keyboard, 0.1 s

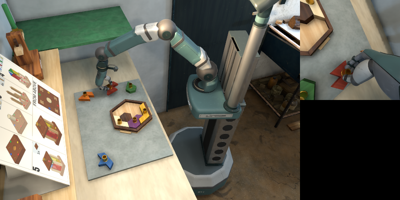R -256 979 1064, 34 86 38, -70 50 -50, 15, tips 15 31 124, 25 62 126, 6 61 125. Base. Camera 1058, -1 72 69, 100 1 0

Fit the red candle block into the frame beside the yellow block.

> d2 s2 i1 q7 l2 x15
